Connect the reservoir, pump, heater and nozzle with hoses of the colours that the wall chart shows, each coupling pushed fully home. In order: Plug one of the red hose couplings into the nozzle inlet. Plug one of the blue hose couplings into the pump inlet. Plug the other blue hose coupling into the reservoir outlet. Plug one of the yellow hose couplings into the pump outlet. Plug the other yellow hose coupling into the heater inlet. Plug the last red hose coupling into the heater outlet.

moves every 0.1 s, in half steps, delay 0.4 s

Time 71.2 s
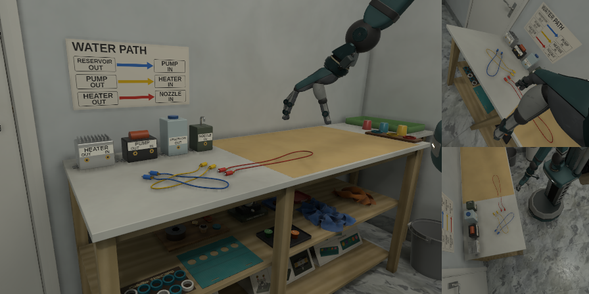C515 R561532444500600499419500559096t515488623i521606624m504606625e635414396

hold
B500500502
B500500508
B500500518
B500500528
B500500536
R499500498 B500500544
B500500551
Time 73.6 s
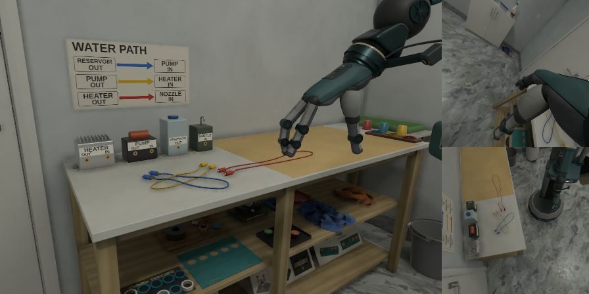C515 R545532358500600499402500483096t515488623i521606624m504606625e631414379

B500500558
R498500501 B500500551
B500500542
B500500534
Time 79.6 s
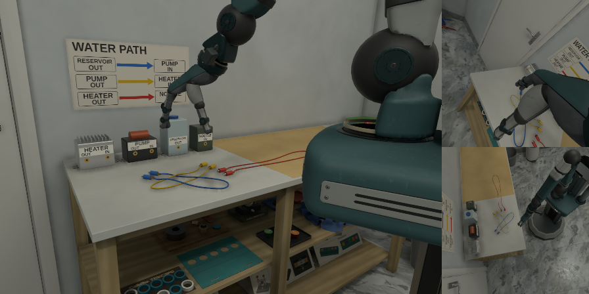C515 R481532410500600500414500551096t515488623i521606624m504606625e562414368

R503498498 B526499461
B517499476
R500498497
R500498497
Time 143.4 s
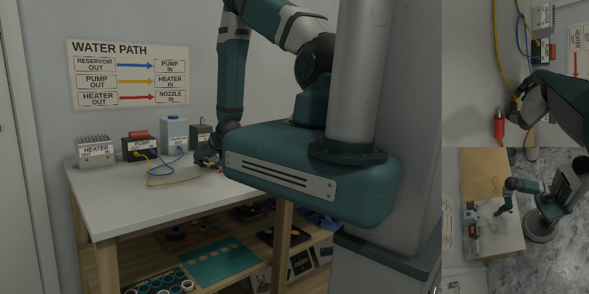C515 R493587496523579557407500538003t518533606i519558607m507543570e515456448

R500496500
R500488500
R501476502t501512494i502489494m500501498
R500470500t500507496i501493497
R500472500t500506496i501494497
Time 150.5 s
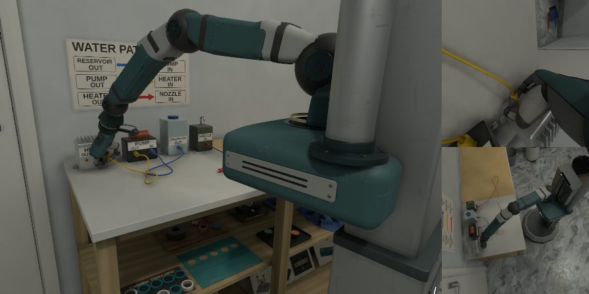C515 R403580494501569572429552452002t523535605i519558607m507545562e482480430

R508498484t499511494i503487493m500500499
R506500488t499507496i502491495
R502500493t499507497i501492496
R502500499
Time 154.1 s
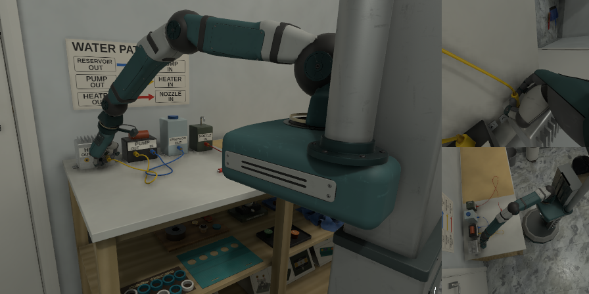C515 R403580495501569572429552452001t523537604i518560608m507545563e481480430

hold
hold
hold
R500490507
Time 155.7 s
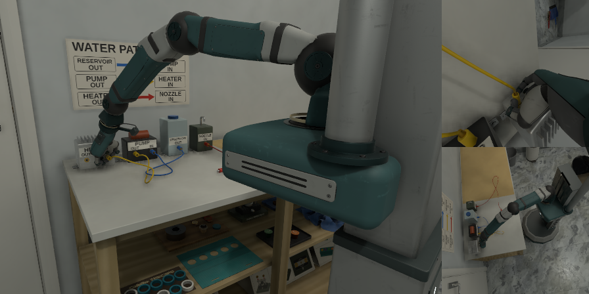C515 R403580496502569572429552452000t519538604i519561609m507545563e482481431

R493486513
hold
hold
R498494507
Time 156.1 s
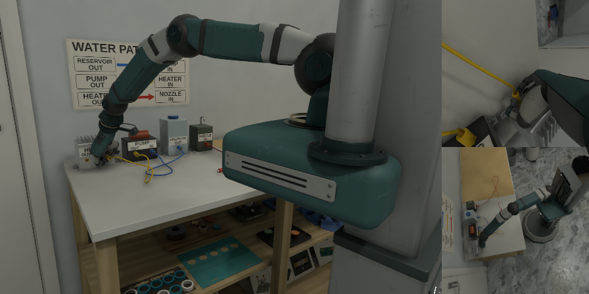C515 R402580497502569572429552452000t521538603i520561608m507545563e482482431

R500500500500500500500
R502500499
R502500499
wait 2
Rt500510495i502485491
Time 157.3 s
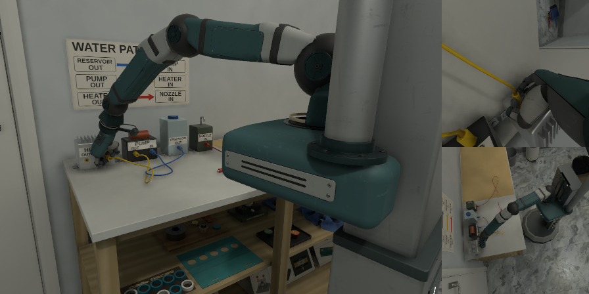C515 R403581497502569572429552452000t519537603i519560608m507545563e482482431

R511470469m500499508
R511478474i499500500m500500506
R507482480500498500500i500499500m500500505
R505490486
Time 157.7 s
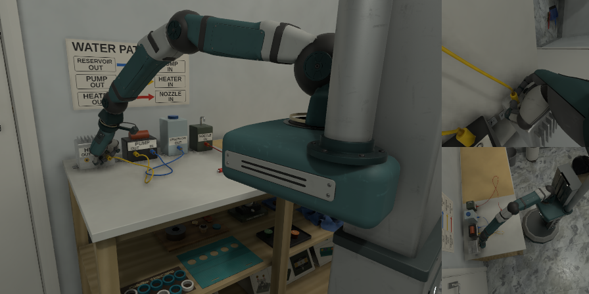C515 R403578495501569572429552452008t519532604i518566608m507545563e482479431

R505494494
hold
hold
hold
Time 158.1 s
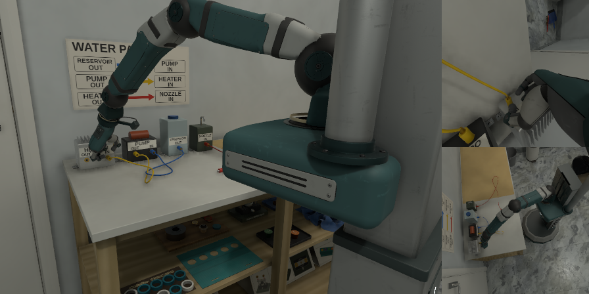C515 R405573490500569572430552450014t517527606i517568608m507544572e483470428

R513496500489516498500t500498501i500501500
R531494501479532496500
R550490502469552496500t500498500
R562492503465566494500
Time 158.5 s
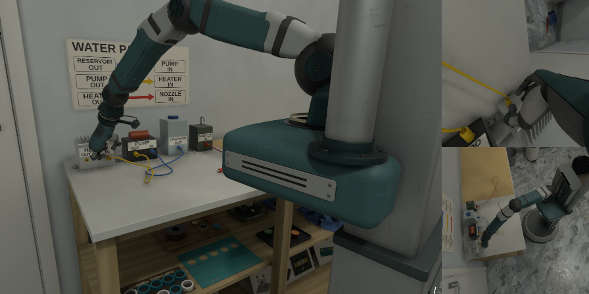C515 R405572489500569572430552450014t517527606i517568608m507543574e483469427

R566492505463572491500
R566492505464574489500
R569492505466576488500
R570492507470578487500
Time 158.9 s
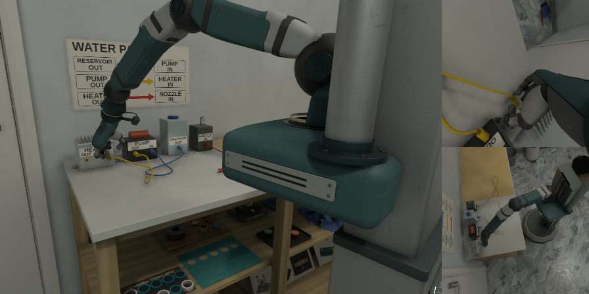C515 R411572489515578561422547459016t517525607i517569608m507543574e485468429

R570492507472578486500
R569494508475578484500
R569496505477578483500
R572496505478578481500
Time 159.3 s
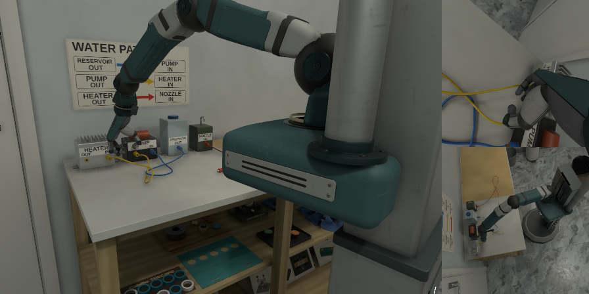C515 R426571488543587525412546492016t517525606i517569608m507543574e488467433

R572496505481578479500
R572496505483578478500
R572498503485578477500
R574496501486578475500
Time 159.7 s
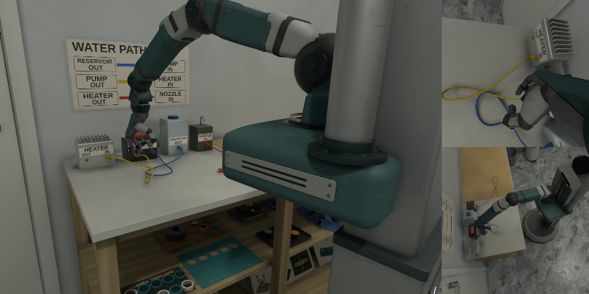C515 R441569487554582481424557530016t517525606i517569608m507543574e493468438

R574496501487578473500
R574496501488578471500
R574496499489576468500
R573494497490574467500
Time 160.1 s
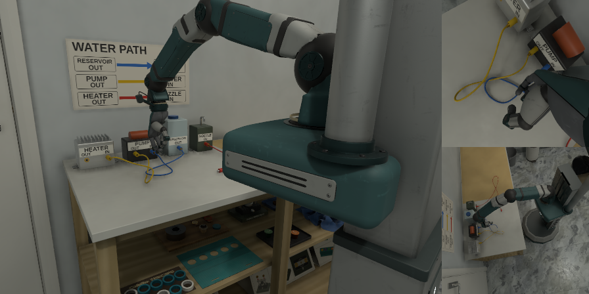C515 R456568487544570444458572556016t517525606i517569608m507543574e498468444

R572494495491574464500
R571496494491572462500
R572496493491572459500
R572494493492570456500
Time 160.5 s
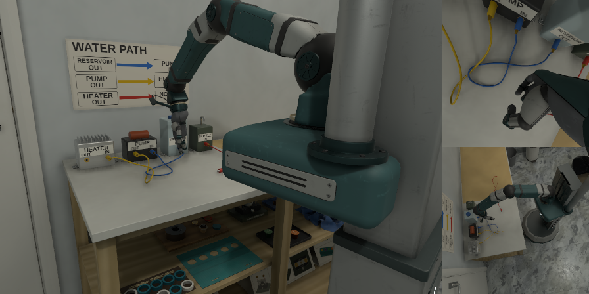C515 R470567486518558420507580560016t517525606i517569608m507543574e505466448

R570494492490568454500
R565498493491566452500
R560506492491562449500
R550516492492560446500
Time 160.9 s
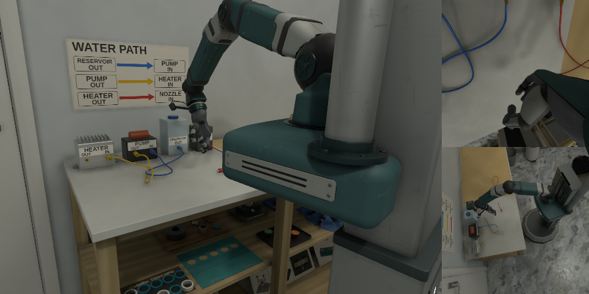C515 R485565485489552415555574538016t517525606i517569608m507543574e513465452

R535536493492556440500
R519552495493550438500
R506554495493538445500
R499544498496524458500
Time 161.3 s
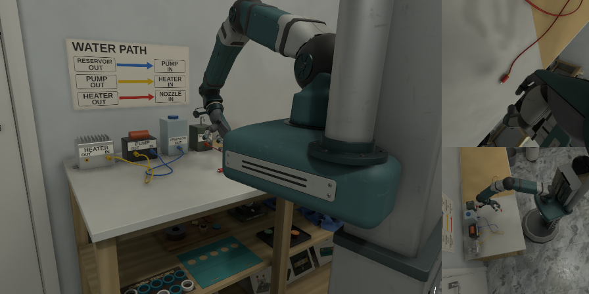C515 R499565485467554423586551500016t517525606i517569608m507543574e520466456

R498528497498514474500
R499516498497506487500
R500506500499502496500
hold
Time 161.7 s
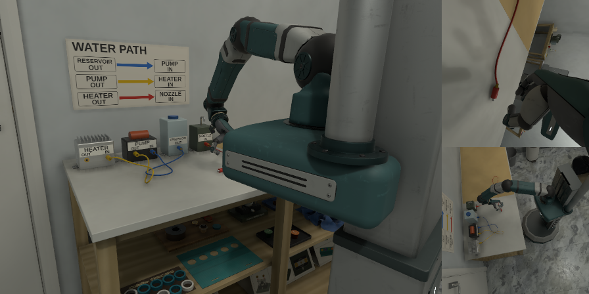C515 R504574484466565432593512465016t517525606i517569608m507543574e520479461

R500500500500500500500
R500500500
hold
hold
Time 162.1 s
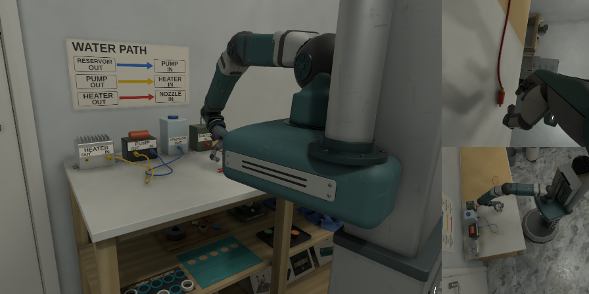C515 R504579484470568433591500459016t517525606i517569608m507543574e519487462

hold
R500512500
R500524500
R500532500
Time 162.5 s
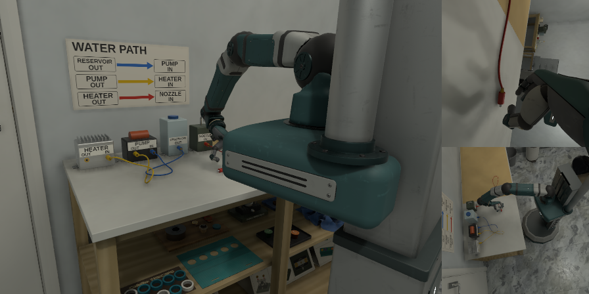C515 R504579484470568433591500459016t517525606i517569608m507543574e519487462

R500530500
R500526500
R500520500
R500512500
R502506499
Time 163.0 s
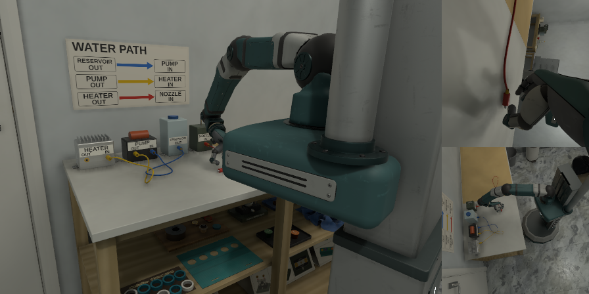C515 R504583484470568433591500459016t517525606i517569608m507543574e519490462

hold
R500502500
hold
hold
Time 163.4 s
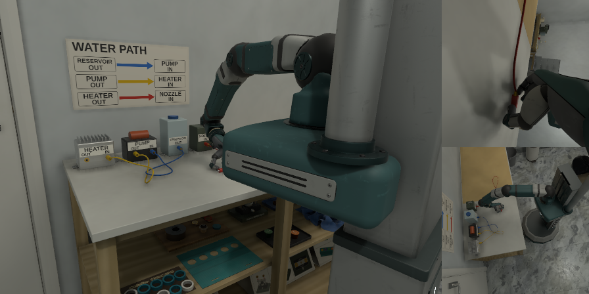C515 R504587484470568433591500459016t517525606i517569608m507543574e518494463

Rt501505501i501495500
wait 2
Ri500495500
Ri500495500
Rt501502500
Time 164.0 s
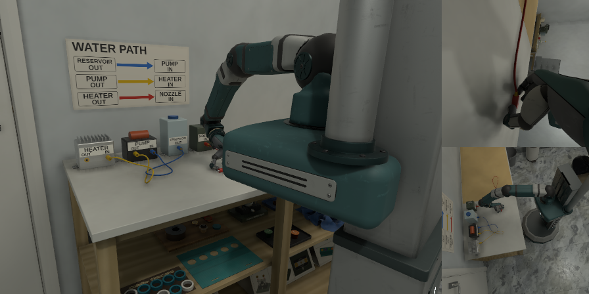C515 R504587484470568433591500459016t517525606i517568608m507543574e518494463

Rt501503500i501495500
Rt501504500i501495500
Rt501501499i501498499
Rt501506496i501494496m500500498
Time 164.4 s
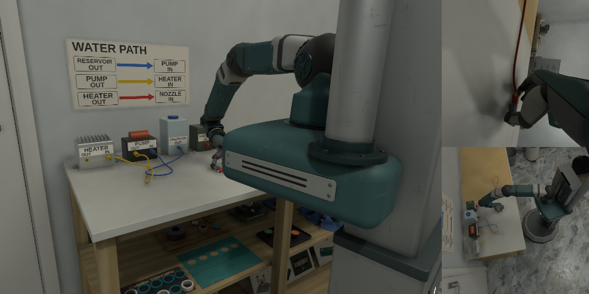C515 R504587484470568433591500459009t517529607i518563608m507543574e518494463

Rt501511494i502490493m500500497
Rt502512494i502489494m500500497
Rt502513494i502487494m500500497
Rm500500497
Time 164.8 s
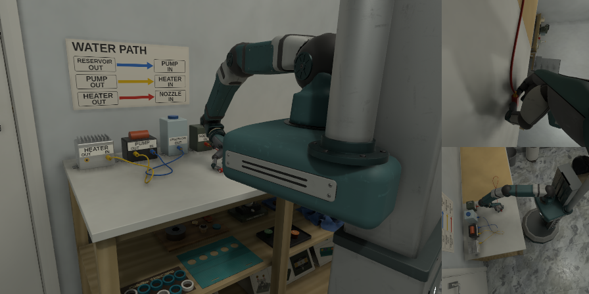C515 R504587484470568433591500459005t517531607i518559608m507543574e518494463

Rt502513493m500500497
Rm500500497
hold
Rm500500497
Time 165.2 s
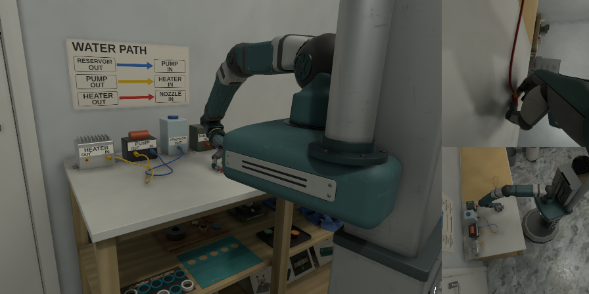C515 R504587484470568433591500459003t517533606i519559607m507543571e518494463

hold
Rm500500497
R502502499
R502496499
R500488500m500501499
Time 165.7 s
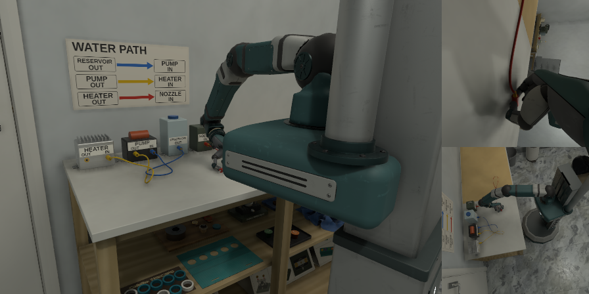C515 R504587484470568433591500459003t517533606i518559608m507543566e518494463

R500478500t501512494i502488494
R500472500t500507496i501492496
R500472500t500505497i501494497m500501499
R500476500
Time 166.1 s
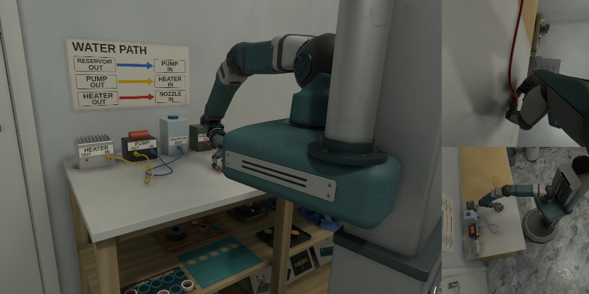C515 R504586484470568433591500459003t518533607i518558608m507543564e519494463

R500484500
R500492500
R500496500
hold
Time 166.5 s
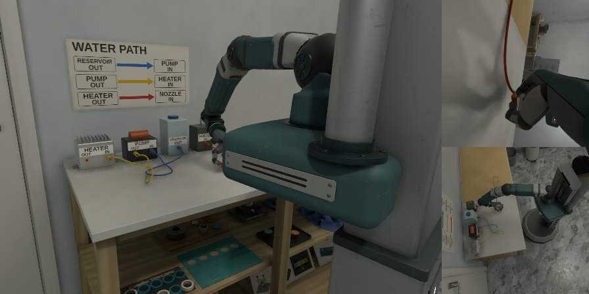C515 R504581484470568433591500459004t518533607i518558608m507545563e519489462

hold
hold
R499482498503492513500t501508495i502492496
R494466499503484528500
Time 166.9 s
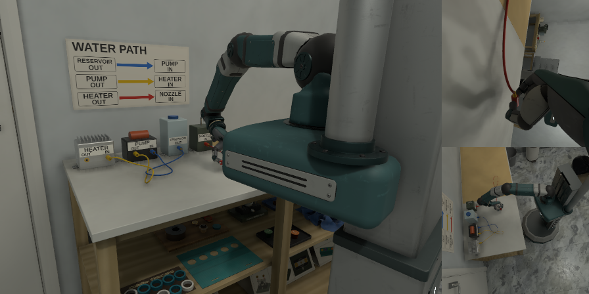C515 R504579484470568433591500459004t518533607i518558608m507545562e519487462

R479462499506470541500t501509494i502491495
R460472498506460548500
R442482496508452550500
R435488494506448548500t501508496
R430492493507446545500t500508496
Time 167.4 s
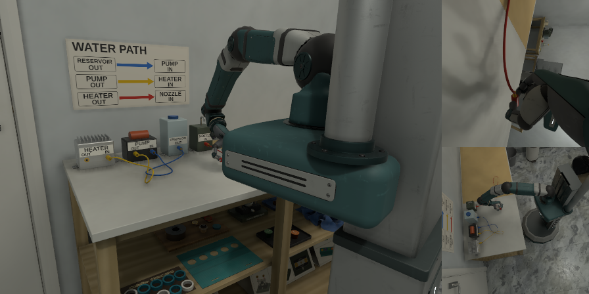C515 R504576484467566432593509464004t518533607i519558608m507545562e519482461

R429494496506446544500t500510494i501490494
R429496496506444541500t501512493i502488493
R431496495506442541500t501514492i502486492
R431496495505442539500t502516491i502485491
